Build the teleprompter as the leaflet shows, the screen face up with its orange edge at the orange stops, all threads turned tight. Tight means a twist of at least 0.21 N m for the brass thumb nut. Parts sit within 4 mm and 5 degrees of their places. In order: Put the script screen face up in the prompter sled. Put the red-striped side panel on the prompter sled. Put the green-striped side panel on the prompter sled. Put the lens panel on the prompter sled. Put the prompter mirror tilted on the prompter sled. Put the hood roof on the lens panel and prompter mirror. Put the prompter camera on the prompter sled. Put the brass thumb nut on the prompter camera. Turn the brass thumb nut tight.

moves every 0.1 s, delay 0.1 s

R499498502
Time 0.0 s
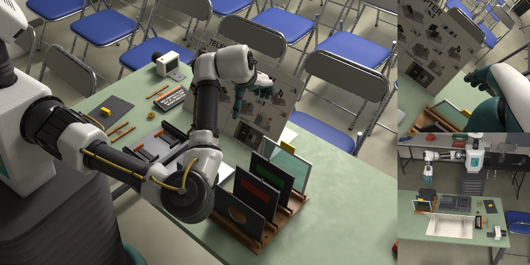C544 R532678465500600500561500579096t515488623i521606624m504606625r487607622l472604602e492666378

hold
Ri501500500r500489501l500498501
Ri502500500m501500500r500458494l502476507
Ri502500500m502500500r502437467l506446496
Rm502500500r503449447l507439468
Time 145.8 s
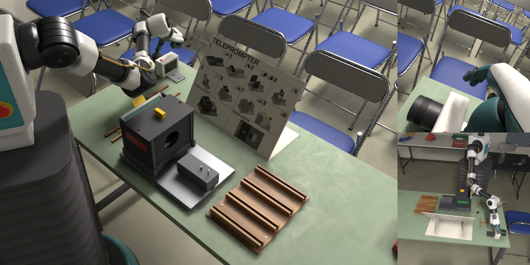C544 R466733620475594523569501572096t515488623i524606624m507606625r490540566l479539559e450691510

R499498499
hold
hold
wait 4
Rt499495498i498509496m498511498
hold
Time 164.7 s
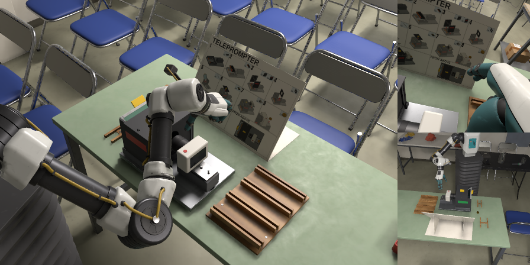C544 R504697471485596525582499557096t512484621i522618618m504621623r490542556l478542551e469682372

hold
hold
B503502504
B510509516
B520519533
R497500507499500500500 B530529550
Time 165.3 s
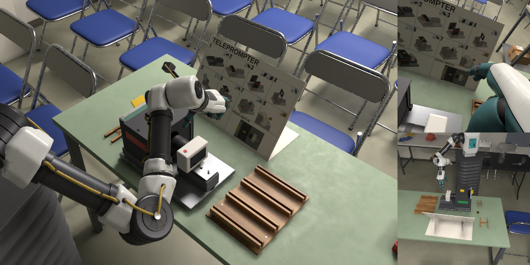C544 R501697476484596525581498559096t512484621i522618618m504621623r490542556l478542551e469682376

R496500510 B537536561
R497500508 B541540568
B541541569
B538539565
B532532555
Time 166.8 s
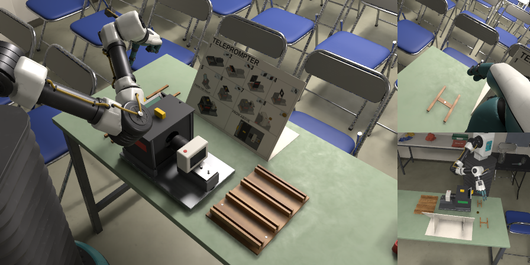C544 R450697553477596517557499582096t512484621i522618618m504621623r490542556l478542551e452682449

hold
hold
hold
R499509499499503499500t503513503i501479507m503480502r500498510l501497509
R499521499497507498500t503521503i501470507m503474502
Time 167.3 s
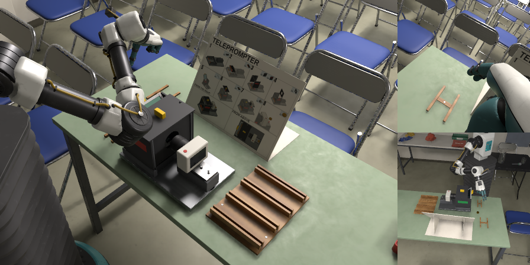C544 R451697553477596517558499582096t512484621i522618618m504620623r490542556l478541551e452682449

R500537497495513496500t502519502
R500546496493516495500t500513500i500484501m500488500
R500555495492518494500t500514500i500487500m500488500
R501557495492519493500t500510500i500488500m500488500
R501558495492520493500t500509500i500495500m500488500
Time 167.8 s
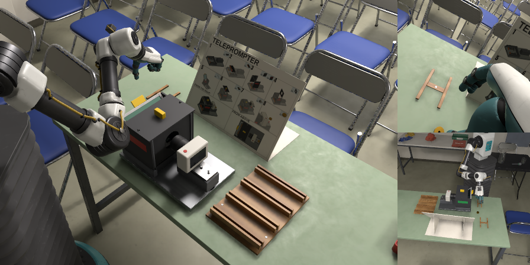C544 R452717551487598512574502567059t515511624i523582625m506588625r490540566l479538560e435698453

R501557494492519493500t500502500m499500500
R501554495492518494500t501511499i500496500m500497500r500500499l500501499
R501548495493516494500t500501500i500498500m500495500r500501500l500501500
R501534497495512495500m500495500r500500501
R500521498497507497500t500499500i500499500m500499500r500500501
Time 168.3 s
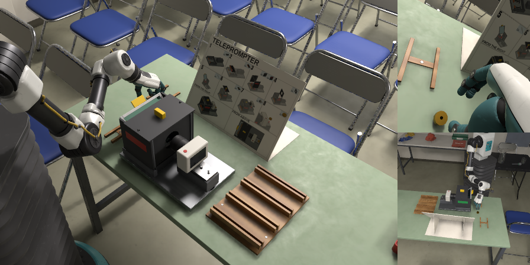C544 R453743548498600502591501543043t515520624i523576625m506579625r490540566l479539559e413708459

R500509499499504498500t500498500i501500500m500498500
R499502499t500499500
Ri500501500
hold
hold
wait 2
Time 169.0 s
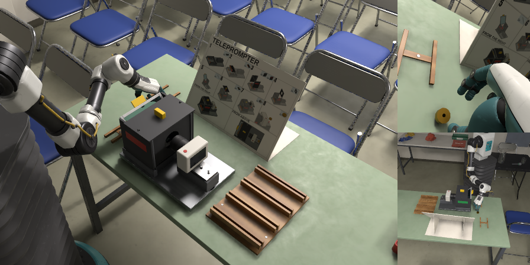C544 R453747548500600500593500538044t515518624i524576625m506576625r490540566l479539560e410709461

R500498499
hold
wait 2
R499509499
R499519499
R498530499
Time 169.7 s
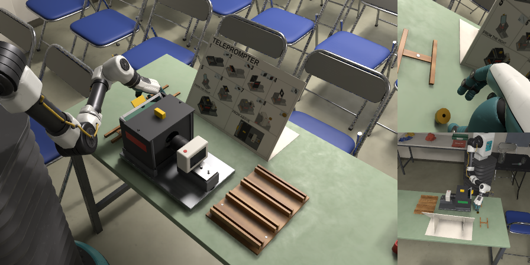C544 R454749548500600500593500538044t515518624i524576625m506576625r490540566l479539560e410709461

R499531499
R499528499
R499520499
R499510500
hold
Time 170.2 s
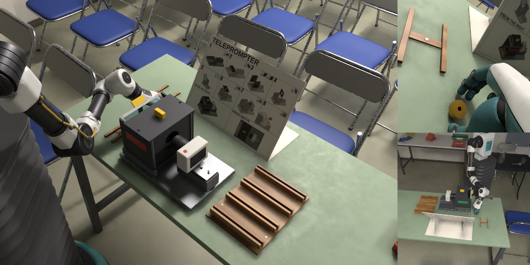C544 R454762548500600500593500538044t515518624i524576625m506576625r490540566l479539560e407709461

hold
hold
Rt500505500i500495500m500495500
hold
Rm500495500
Rt500504500i500496500m500495500
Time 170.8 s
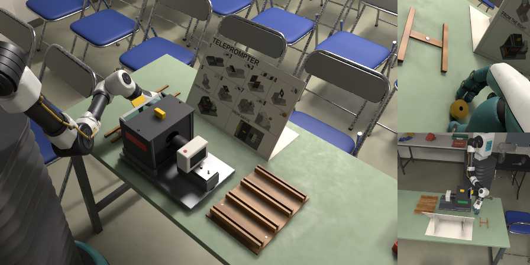C544 R454762548500600500593500538036t515521624i524572625m506572625r490540566l479539560e407709461

Ri500496500m500495500
Rt500504500i500496500m500495500
Rt500504500i500496500m500495500
Rt500504500i500496500m500495500
Rt500504500i500496500m500495500
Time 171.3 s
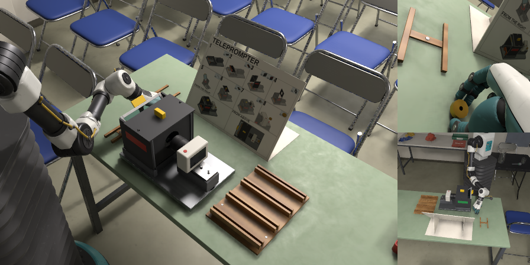C544 R454762548500600500593500538026t515525624i524566625m506564625r490540566l479539560e407709461

Rt500505500i500495500m500495500
Rt499500500i500495500m500499500
Rt501515496i499494498m500494497r500500498l500500499
Rt503530489i498488495m499487493r500500497l500500497
Rt505541481i497482492m499482490r500500497l501500497
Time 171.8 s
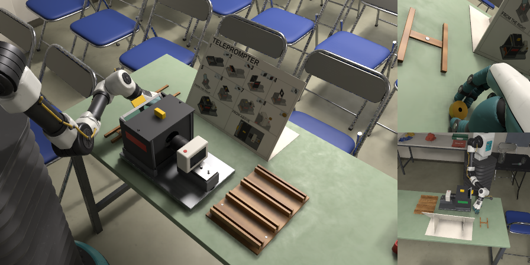C544 R454762548500600500593500538020t515527624i524563625m506561625r490540565l479539559e407709461

Rt505538482r500500497
Rt505538483i497479492m499482491r500500497l501501498
Rt505537483r500500497l500500498
Rr500500497l500500498
Rr500500497l500500498
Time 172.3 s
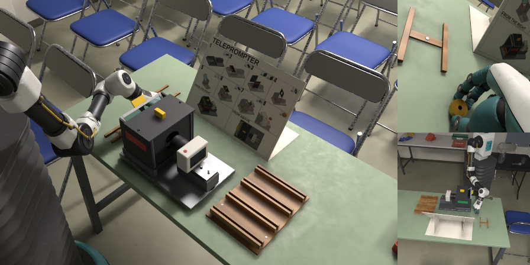C544 R454762548500600500593500538016t515530624i526563625m505558624r490540561l479540555e407709461

Rm501484492l501498499
hold
hold
Rt505538482m496482491
hold
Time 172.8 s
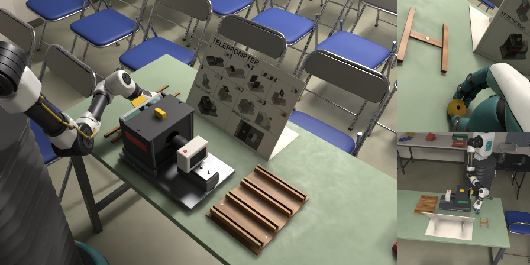C544 R454762548500600500593500538016t515529624i526562625m509559624r490540559l479538554e407709461

hold
hold
hold
hold
hold
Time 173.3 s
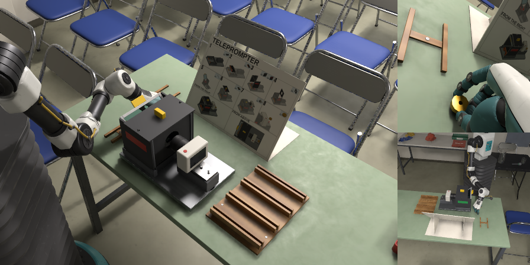C544 R454762548500600500593500538004t511538621i528568626m504545618r490540559l479538554e407709461

R499490500
R499479500
R500463500500497500500
R501452499500495500500
R502444499500492501500
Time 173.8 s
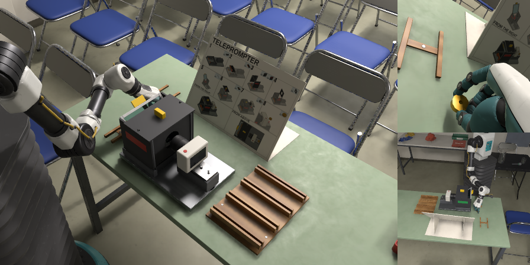C544 R454753548500600500592500540003t512539621i528569627m503545618r490540559l479538554e408709460

R502441499499490501500
R502440499499488501500
R502440499499488500500
R503440499499488500500
R503441499499487501500
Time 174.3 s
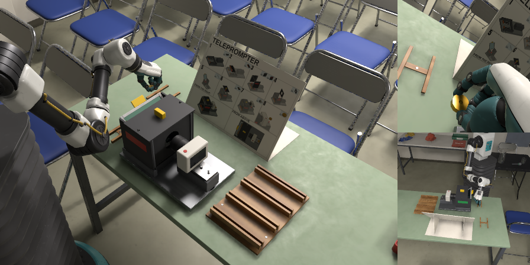C544 R455726547499600499584501555003t511539621i528569627m503545618r490540559l479538554e419706459

R503444499500484501500
R504450499500482501500
R505463498499481501500
R505474498499480501500
R504486498499480501500
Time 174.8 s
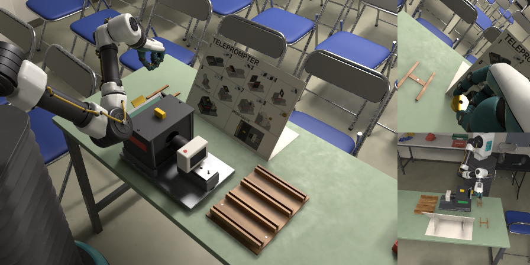C544 R458704547499600498566502575003t511539621i528569627m503545618r490540559l479538554e436695459

R504493498500480501500
R504497498500480501500
R504498498500480501500
R504498499500480501500
R504498499500481501500
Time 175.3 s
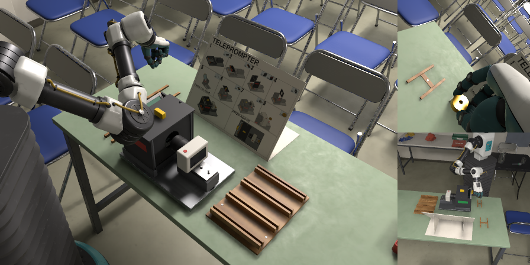C544 R460702546499600496537504593003t511539621i528569627m503545618r490540559l479538554e453681449

R504498500500482501500
R503499499499484501500
R502499500499488501500
R501498500500492500500
hold
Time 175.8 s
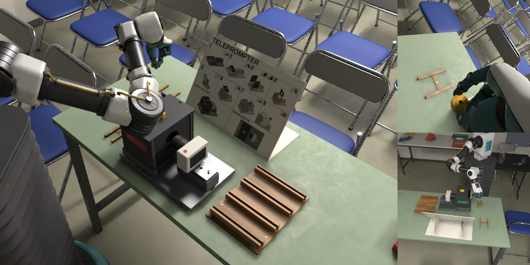C544 R462702545498600495512506599003t511539621i528569627m503545618r490540559l479538554e461668444

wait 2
R499499500
hold
B499499498
B494495491
B488490482
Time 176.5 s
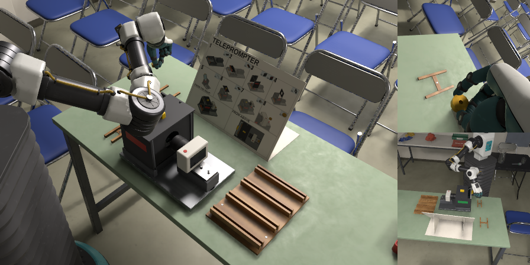C544 R463702545499600495511505599003t511539621i528569627m503545618r490540559l479538554e462667443

B481486472
B475482463
B470478456
B467475452
B466475449
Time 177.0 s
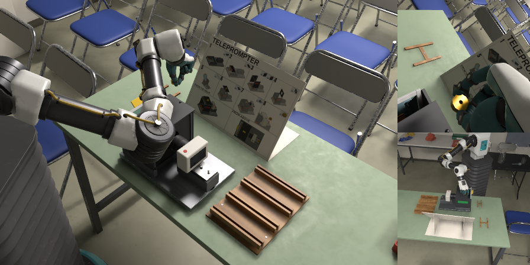C544 R483702517498600495523505597003t511539621i528569627m503545618r490540559l479538554e470666419

B465475449
B467476451
B469477455
B474481461
B479484468
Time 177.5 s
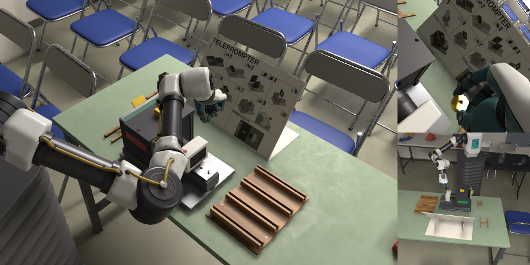C544 R505702473497600496539505592003t511539621i528569627m503545618r490540559l479538554e475667380

B485488477
B492493487
hold
hold
hold
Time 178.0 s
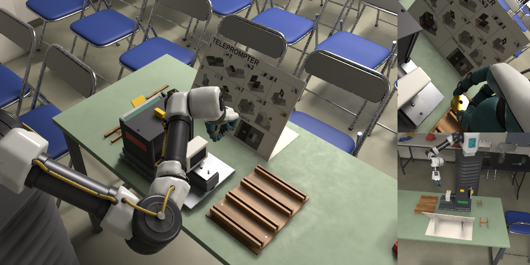C544 R510702458497600496545505589003t511539621i528569627m503545618r490540559l479538554e475668363

hold
hold
hold
hold
hold
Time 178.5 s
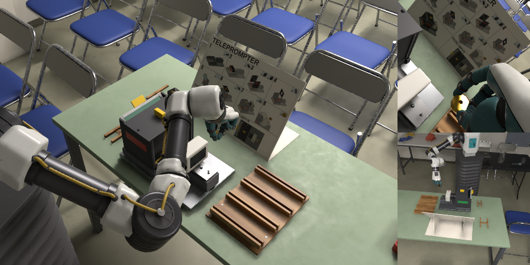C544 R511702458497600496545505589003t511539621i528569627m503545618r490540559l479538554e475667363

hold
R498507501501497501500
R498517500503494503500
R498531499504490506500
R497539499506487508500
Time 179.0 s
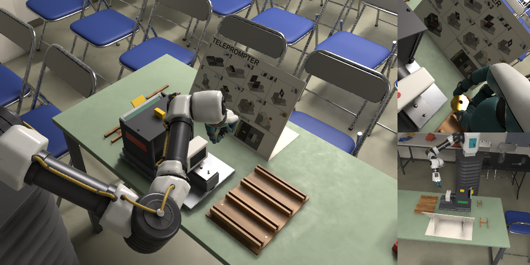C544 R510706458495600498540504592003t511539621i528569627m503545618r490540559l479538554e475667362

R496546500507485509500
R496547500507485509500
R496544500506486508500
R497538500505487507500
R497527500504490505500
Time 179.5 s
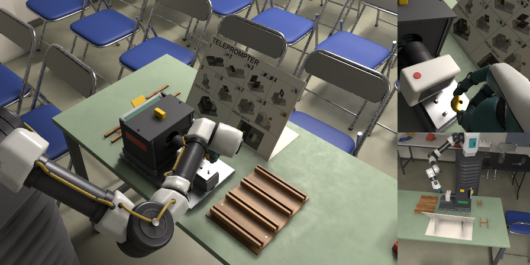C544 R508728458480598505518499598003t511540621i528569627m503545618r490540559l479538554e470676365

R497516501503494503500
R498506500
hold
hold
R499503499501500500500
R499507499
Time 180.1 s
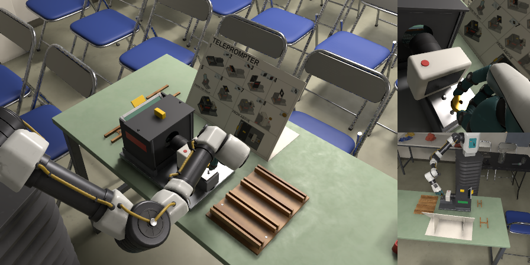C544 R508734458476597507510496599003t511540621i528569627m503545618r490540559l479538554e468681370

R498509499501501500500
R498506500501501500500
R498503500
hold
hold
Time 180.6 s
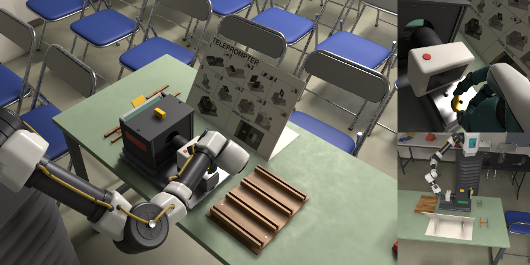C544 R508738458476597508511494599003t511540621i528569627m503545618r490540559l479538554e467682370

hold
R499500500
R499502500
R499504500
R499503500501500500500
R499502500
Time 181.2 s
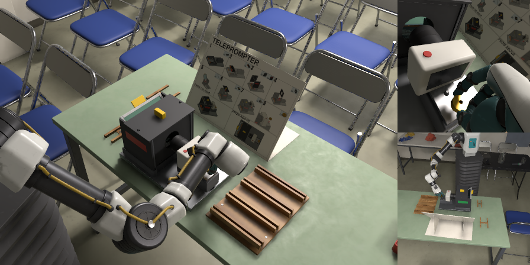C544 R508739458476597508511494599003t511540621i528569627m503545618r490540559l479538554e466683370

hold
hold
R499504500
R499507500499501501500
R498507500497508501500
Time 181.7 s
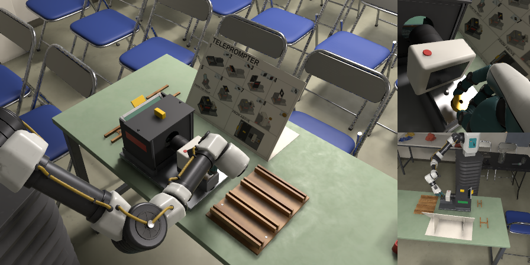C544 R508740458476597510511493599002t511540621i529569627m504545618r490540559l479538554e466683370

R498506500495516502500
R499505500493525502500t509527486
R499505500491531503500
R499503501491534503500
R499499501491535503500
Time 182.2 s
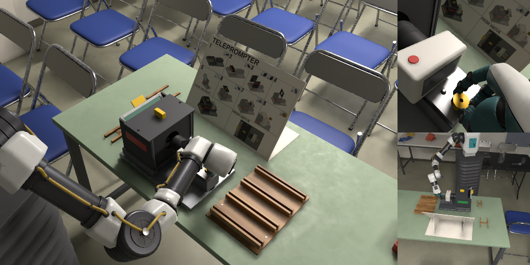C544 R507742458475596509543503590001t511542620i529570627m504545619r490540559l479538554e463686367

R500498500491535502500
R501499501491535502500
R502499500491530502500
R503499500493524502500
R504499500495515501500
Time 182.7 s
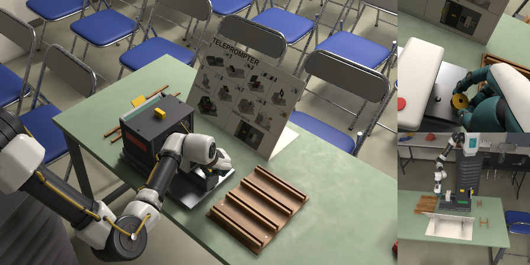C544 R506742458475596510582516555001t511542620i530570627m504545619r490540559l479538554e455695371

hold
hold
hold
Rt504514494i495486496m501498498
Rt500500499i500500501m500501500
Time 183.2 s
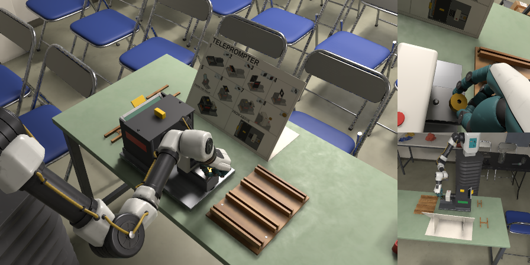C544 R507742458475596510587518547002t512540621i530569627m504545619r490540559l479538554e453697374

Rt500498499i500502500m499503501
Rt499497499i500505500m498505501
Rt500490501i499508498m497516503r500500502l500500501
R498498501t501479503i497510499m498522505l500500502
Rt503482503i496506499m500522505r500501504l500501504
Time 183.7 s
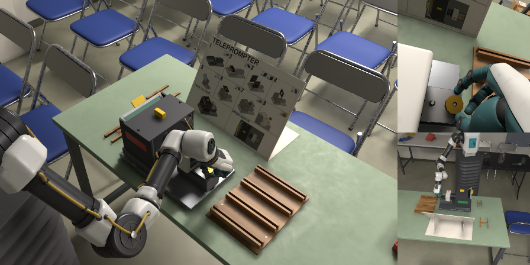C544 R508742458475596509587518546020t512532621i529576626m501556621r490540560l479538554e453697374

Rt502489502i496500500m503515503r500501504
Rt501497501i497497500l500501503
Ri498497500m504503500r500500502
Rr500500502
Ri499498499m502501500l500500501
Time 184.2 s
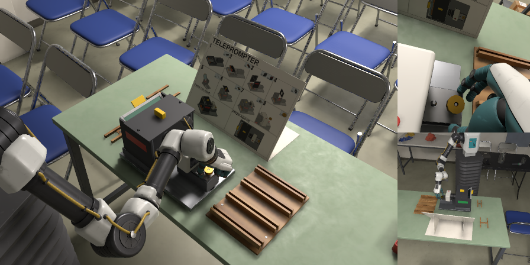C544 R508742458475596509587518546045t514517624i524578626m505575625r490541564l479539559e453697375

Ri499497499
Rt501500500
hold
Ri500500501
R499499501501497498500
R499499502502493497500i500501500
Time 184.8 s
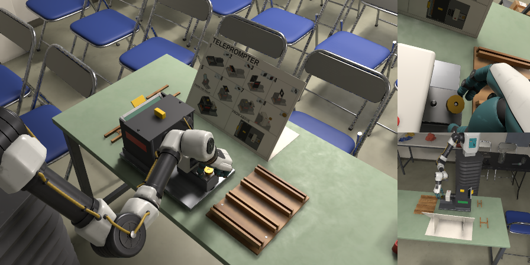C544 R508742458475596509587518546044t515517624i523575625m506576625r490541565l479539560e453697375

R499499503504489495500
R499500503505486494500
R499500504506484494500
R499500504506484494500
R498499504506486495500m501500500
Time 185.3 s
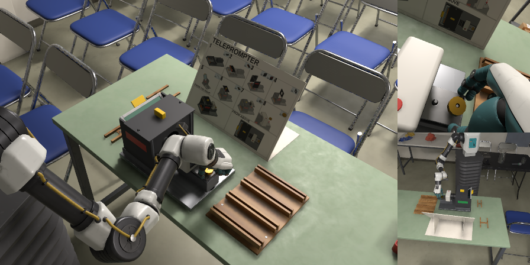C544 R508743459481598511578508562044t515517624i523576625m506576625r490541566l479539560e454696371

R498499505505490496500
R500498511503494498500m502502501
R502498516502497499500m502503501
R500497519m502505501
R498499515
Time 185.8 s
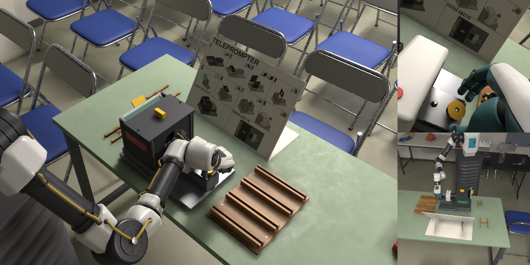C544 R509743462485598514568500573044t515517624i523576625m506575625r490541566l479539560e455695371

R499499514t500504500m499500500
R503499512t501507500m500499500
R508498511t501509500m500499500
R511498508t500511499
R513498504t497513499
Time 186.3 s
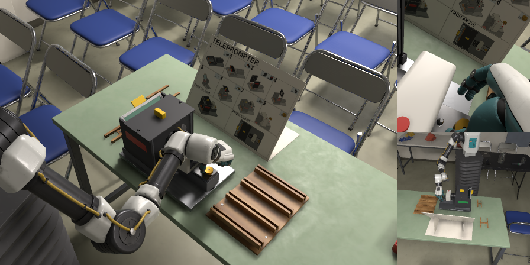C544 R510743468484598514568500573052t518509625i523576625m507576625r490541566l479539560e453698378

R515498498t494515499
R514499492t491513499
R510500487t488506499
R503501484t489499500
R497500484t491494500
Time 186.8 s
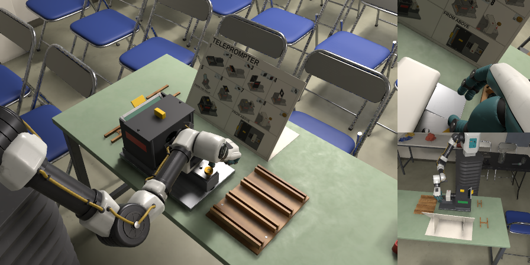C544 R515742468485598515568500573033t518529623i523576625m507576625r490541566l479539560e456696380

R490499487t495491501
R487498493t499492501
R486498498t501492501
R487498503t504494501
R488499508t507494501
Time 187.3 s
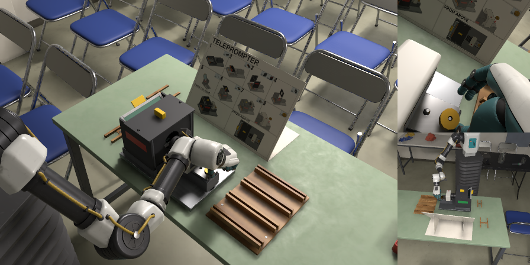C544 R512743463485598514568500573041t507520624i523576625m507576625r490541566l479539560e456695372

R491499512t509497501
R496499514t510500501
R501498514t510504500
R506498513t508508500
R510498509t505511499
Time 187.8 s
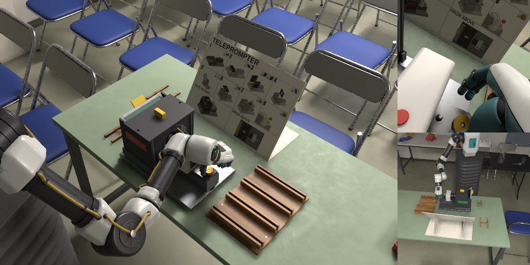C544 R509743467485598514568500573053t515508625i523576625m507576625r490541566l479539560e453697377

R513498504t501512499
R514498498t497512499
R513498492t494510499
R510499488t490506500
R504500485t490500501
